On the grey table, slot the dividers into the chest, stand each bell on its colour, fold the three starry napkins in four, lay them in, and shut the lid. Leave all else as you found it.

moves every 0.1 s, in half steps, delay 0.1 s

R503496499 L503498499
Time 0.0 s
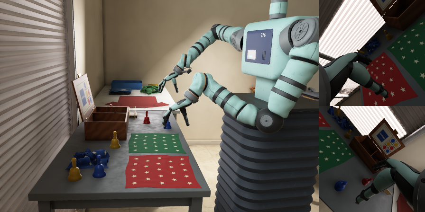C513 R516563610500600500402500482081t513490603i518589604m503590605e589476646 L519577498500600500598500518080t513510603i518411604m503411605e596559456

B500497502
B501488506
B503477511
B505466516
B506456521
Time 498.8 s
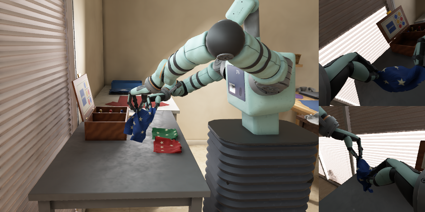C513 R495566506498566425404479484000t513537604i518543606m503537605e536559613 L480558483489595531597516484000t513470605i519458605m504456605e539494404

R508448509531504508500 L505494504515504505500
R505448504531504508500 L505494504515504505500
R504448501531506509500 L505494504515504505500e506514487
R503450497529508509500 L505494504515504505500
R500448494529510509500 L505494504513504504500
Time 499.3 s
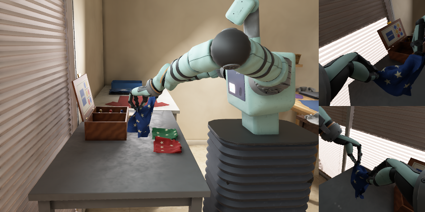C513 R495553508488584447405475483000t513537604i518543606m503537605e524541609 L480556485487589544596523483000t513470605i519458605m504456605e542499400

R497448491529510509500 L505494504513504504500
R495444488529510509500 L505492504515504505500
R497442489529510509500 L505492504515504505500
R497442489529508509500 L505492504515504505500
R497444491529508509500 L507494504515504505500
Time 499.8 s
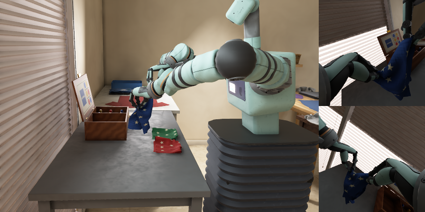C513 R493537506476594476405472484000t513537604i518543606m503537605e512517592 L481555486485580558594529483000t513470605i519459605m504456605e545506395

R499448491525508508500 L505494504513502504500
R499454491521508507500 L503494503511502504500
R499466496515506505500 L503494503508502502500
R501478498510502503500i498484493 L503496503506502502500
hold
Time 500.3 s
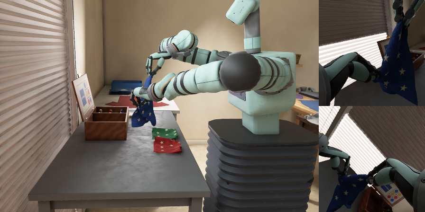C513 R492527504470595494406469485000t513537604i518543606m503537605e511502584 L482554487485574565593533484000t513470605i519459605m504456605e546511393

hold
hold
hold
L503496503
R503496503
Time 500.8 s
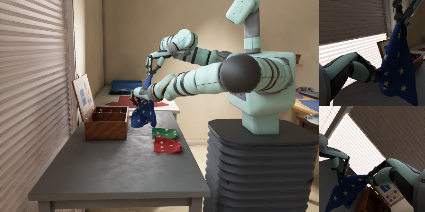C513 R492527504470595495406469484000t514537604i519543606m503536605e511501583 L482554487485574566593534484000t513470605i519459605m504456605e546512392

hold
R503498503 L501498503
hold
hold
hold
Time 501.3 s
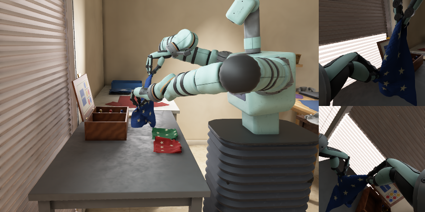C513 R492527504470595495406469484000t514537604i519543606m503536604e512501583 L482554487485574566593534484000t513470605i519459605m504456605e546513393

hold
L504496501t501487495i498505497m499499499
L504494499t500503499i499490501m499489501
L503492499t499513500i500482501m499483501
L503492499t499516500i499481499m500485500
L503494499t499512500i499487499
L503494499t500505500i499495500
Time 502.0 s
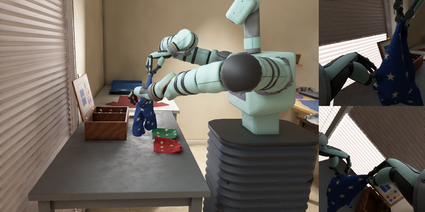C513 R492527504470595495406469484000t514537604i519543606m503536604e512501583 L482553487485574566593534484027t512481605i518441605m503440605e547512392

L503494499i500499500m500499500
hold
L502496501
hold
hold
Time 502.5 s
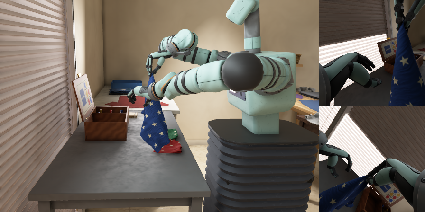C513 R492527504470595495406469484000t514537604i519543606m503536604e512501583 L482553486485574566593534484032t512483605i518439605m503438605e547511392

hold
L505492491
L508488481
L509484469
L510484461
